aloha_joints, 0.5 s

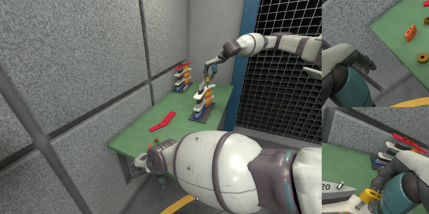R joints 114 102 -88 132 51 -86 87, 499 -587 1057, 6 -4 -100, 57 -82 6, 8, tips 22 45 152, 33 74 154, 9 73 153. L joints 121 29 -123 76 93 -26 16, 899 95 863, -1 0 -100, -83 56 1, 119, tips 21 14 152, 34 -128 154, 9 -130 155. Torso joints 458. Base. Camera 787 480 1422, 8 -87 -49, -100 -5 -8
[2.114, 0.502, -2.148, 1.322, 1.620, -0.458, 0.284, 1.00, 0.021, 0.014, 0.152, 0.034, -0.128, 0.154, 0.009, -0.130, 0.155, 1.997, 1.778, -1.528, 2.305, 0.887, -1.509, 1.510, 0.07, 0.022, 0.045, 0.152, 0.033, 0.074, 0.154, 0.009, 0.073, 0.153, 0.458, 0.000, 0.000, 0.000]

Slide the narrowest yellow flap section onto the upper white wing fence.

[2.114, 0.502, -2.148, 1.322, 1.620, -0.459, 0.284, 1.00, 0.022, 0.014, 0.152, 0.034, -0.130, 0.154, 0.009, -0.131, 0.155, 1.969, 1.778, -1.551, 2.304, 0.856, -1.478, 1.537, 0.00, 0.026, 0.074, 0.140, 0.030, 0.054, 0.146, 0.008, 0.061, 0.148, 0.458, 0.000, 0.000, 0.000]
